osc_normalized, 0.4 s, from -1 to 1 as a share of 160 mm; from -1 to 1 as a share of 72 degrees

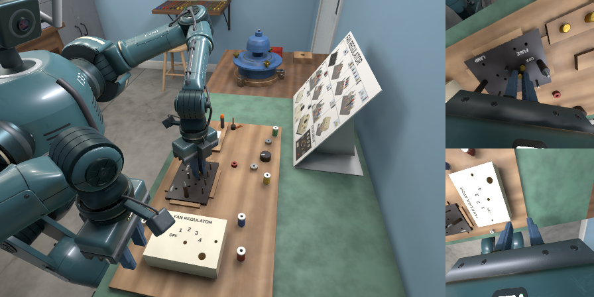R 361 -240 142, 0 0 -100, 0 -100 0, 30. L 381 57 36, 0 -2 -100, 58 82 -2, 10. Base. Camera 560 -424 548, -17 74 -65, 98 20 -3

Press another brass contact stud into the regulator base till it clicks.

[0.003, -0.001, 0.002, 0.000, 0.000, 0.000, 0.46, 0.000, -0.002, -0.058, 0.000, 0.000, 0.000, 1.00, 0.000, 0.000, 0.000]
